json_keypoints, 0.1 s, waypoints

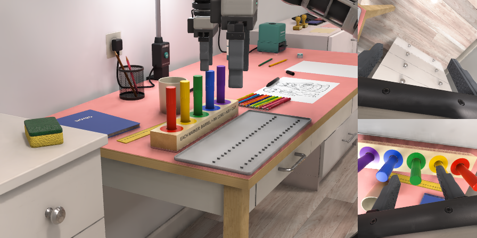R 498 -167 932, 0 0 -100, -1 100 0, 61. L 376 322 1022, 0 0 -100, 0 100 0, 110. Base. Camera 306 1178 1212, 18 -94 -30, -98 -19 -1
{"right": {"points": [498.8, -167.0, 1052.2, 498.7, -207.7, 932.2, 497.9, -126.4, 932.2]}, "left": {"points": [376.2, 321.6, 1142.1, 376.1, 386.6, 1022.1, 376.3, 256.6, 1022.1]}, "base": [0.0, 0.0, 0.000]}

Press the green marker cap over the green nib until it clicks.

{"right": {"points": [454.4, -152.2, 1069.2, 454.5, -197.4, 949.2, 453.8, -107.1, 949.2]}, "left": {"points": [375.3, 322.2, 1142.2, 375.3, 387.2, 1022.2, 375.5, 257.2, 1022.2]}, "base": [0.3, 0.1, 0.001]}
